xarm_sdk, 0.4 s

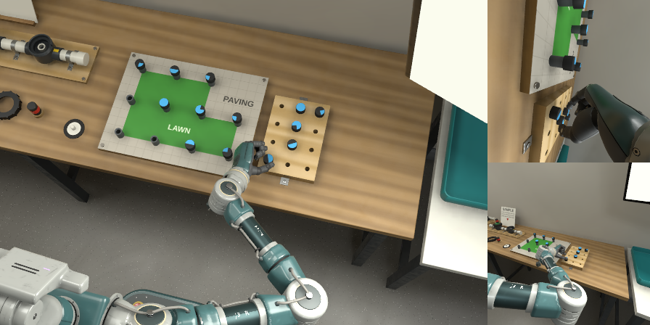R 586 -282 66, 45 -66 -59, 83 56 0, 21, tips 15 22 124, 15 72 126, 6 44 74, -10 40 66, -22 40 60. Base. Camera 85 -434 1489, 31 14 -94, 24 -97 -6
arm.set_servo_cartesian([585.7, -282.2, 66.1, 179.5, 53.6, 123.8])
arm.set_gripper_position(189)
arm.move_thumb(15.2, 21.6, 124.3)
arm.move_index(15.4, 72.1, 125.6)
arm.move_middle(6.5, 43.7, 74.1)
arm.move_ring(-10.0, 40.3, 65.9)
arm.move_little(-21.6, 39.5, 59.9)
base.move(0.0, 0.0, 0.0)

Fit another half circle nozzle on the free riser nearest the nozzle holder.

arm.set_servo_cartesian([585.6, -281.9, 44.0, 179.6, 53.6, 123.9])
arm.set_gripper_position(149)
arm.move_thumb(15.2, 25.6, 124.3)
arm.move_index(15.4, 68.1, 125.6)
arm.move_middle(6.5, 43.5, 73.4)
arm.move_ring(-10.1, 40.1, 65.7)
arm.move_little(-21.4, 39.5, 60.1)
base.move(-0.1, -0.2, 0.0)
